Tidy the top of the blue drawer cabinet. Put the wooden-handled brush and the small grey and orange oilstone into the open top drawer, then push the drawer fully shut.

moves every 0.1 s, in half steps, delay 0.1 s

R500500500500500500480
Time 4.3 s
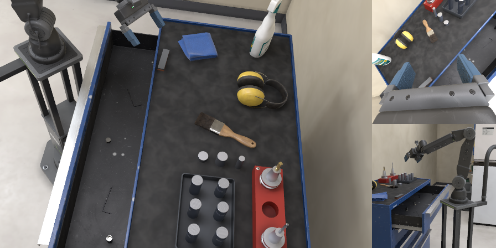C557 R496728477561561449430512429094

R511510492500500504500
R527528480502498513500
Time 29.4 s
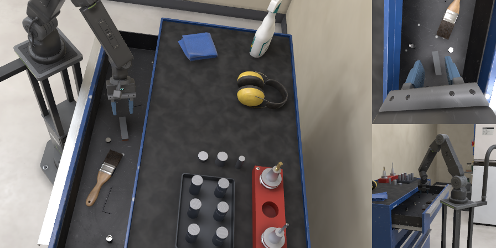C557 R475795451510584447402499481046

R503482499
R500496500500500500500
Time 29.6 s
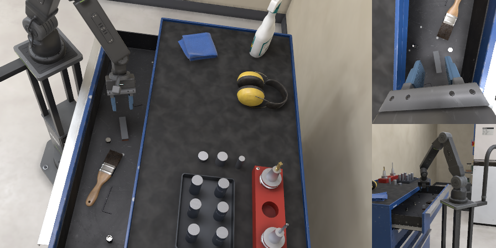C557 R475791451511585448402500480046

hold
R500500500
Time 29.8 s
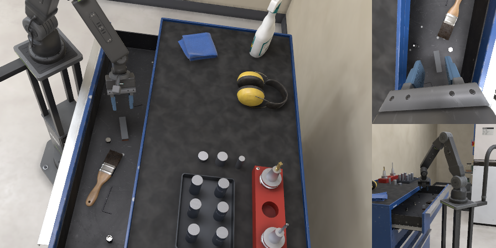C557 R475791451510585448402500480046

R490500492500502500460
R473498478500506500460
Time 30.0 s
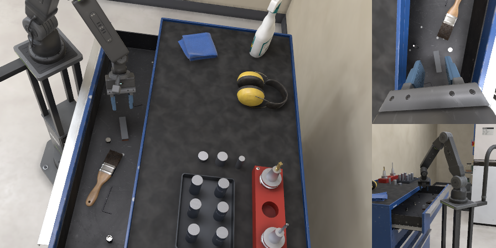C557 R475791451510585448402500480046

R451496460498512499460
R431496446497516501460
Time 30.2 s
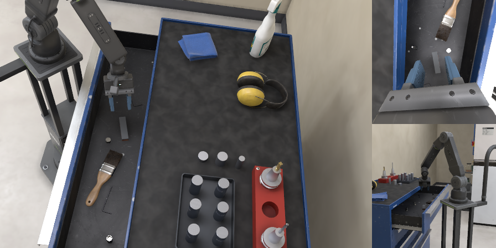C557 R471791448509585448401500483040

R420496438497518501465
R416494433496520500500
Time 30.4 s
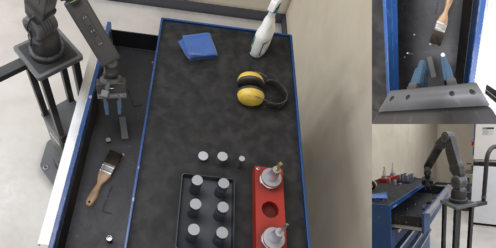C557 R463790442505584446401500490022

R412494431496522500500
R413492429496524500500
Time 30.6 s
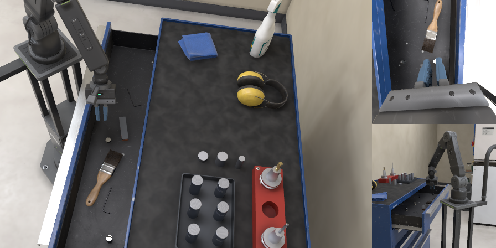C557 R454790435502583445400500497004

R413492429494522499500
R413492429493522501500
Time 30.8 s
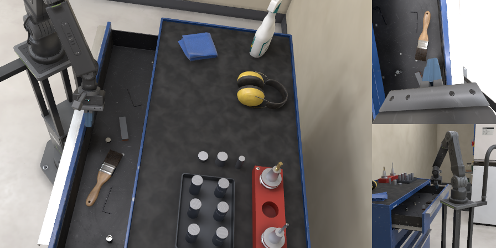C557 R447789429498583444400501504000

R412496431493520501500
R414500432493518501500
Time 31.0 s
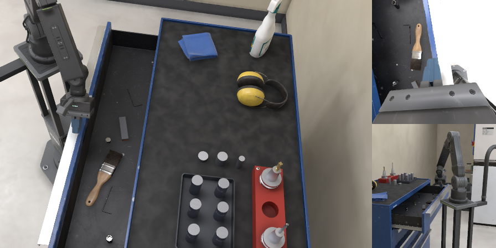C557 R436788420493581442401501513000

R427516442496514503500
R446540457504508505500
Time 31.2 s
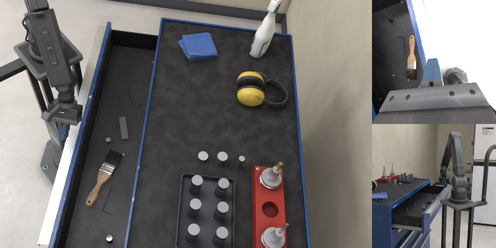C557 R427789413490580441402501519000

R466558475511502506500
R488564489512496507500
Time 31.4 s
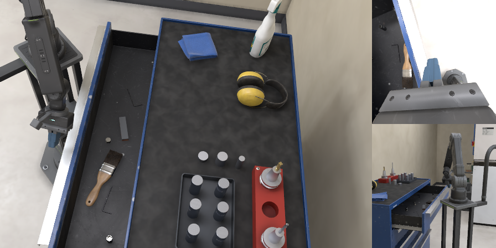C557 R422794409487581443402499521000

R505554498511492506500
R521532500505492503500
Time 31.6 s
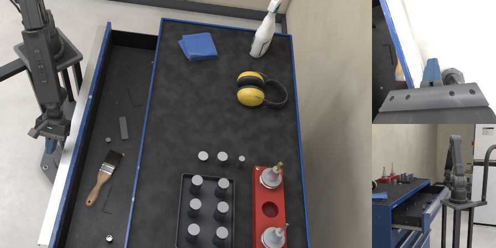C557 R421801408486584447402496519000

R528514499502492501500
R530504499500492500500
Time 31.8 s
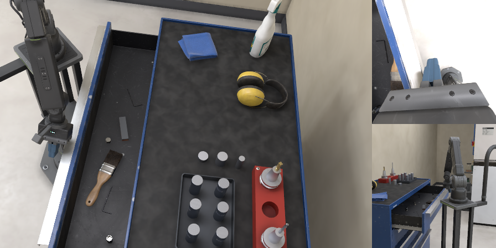C557 R423804408487584448401495516000

R538500498499490497500
R545500497499488497500
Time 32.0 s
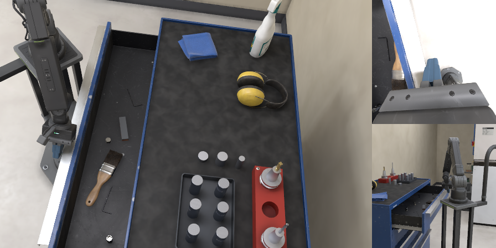C557 R426804408488584447401494513000

R565500494498486495500
R575500496498484495500
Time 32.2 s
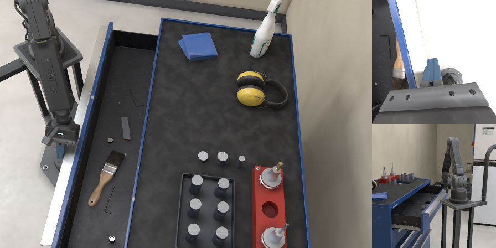C557 R431804407492584447400495509000

R583500495498482492500
R587500495498480492500
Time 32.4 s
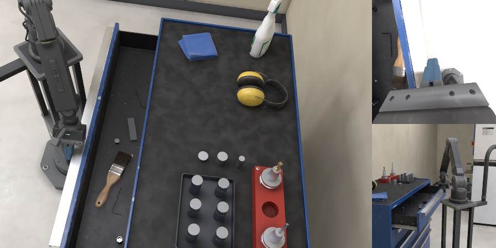C557 R438804407496584446400497503000

R586500497497480494500
R586500497497480494500
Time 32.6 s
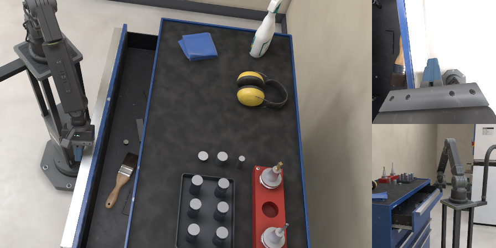C557 R447804406501584445400499497000

R588498498497480494500
R587498500498482492500
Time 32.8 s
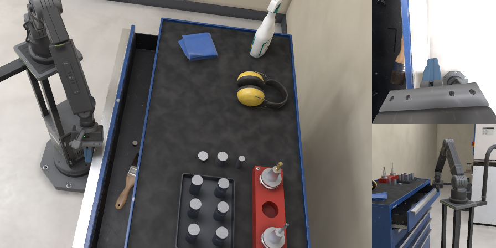C557 R455804405506583444400501491000

R582498500496482491500
R575498500496484491500
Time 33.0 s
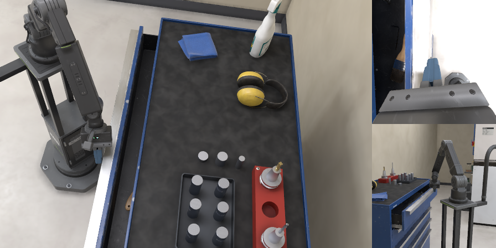C557 R464804405511582444401503485000

R564498499497486494500
R553498499498488495500
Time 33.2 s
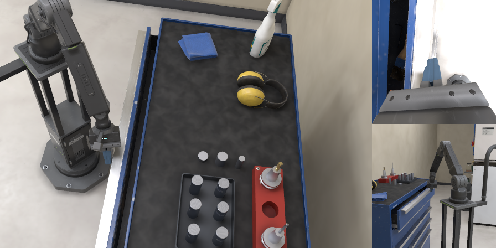C557 R470804404516581443402505480000

R543498501498490495500
R534498500497492496500
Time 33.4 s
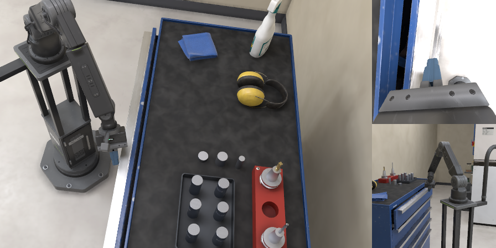C557 R475804404519580443403507477000

R531498501
R529498502499494497500
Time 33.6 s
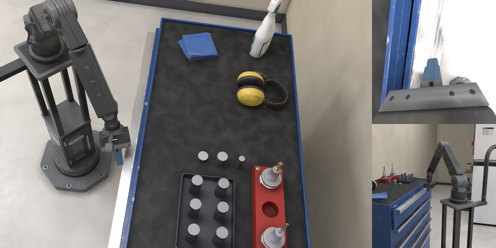C557 R478804404521579443403507475000

R520498502
R509498500
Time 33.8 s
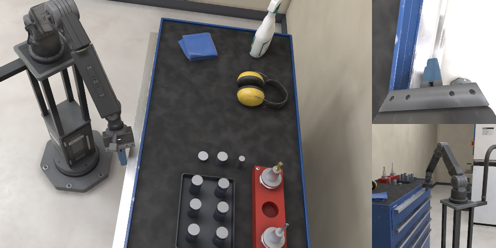C557 R481804404522579443404508473000

hold
R505498498499498497500
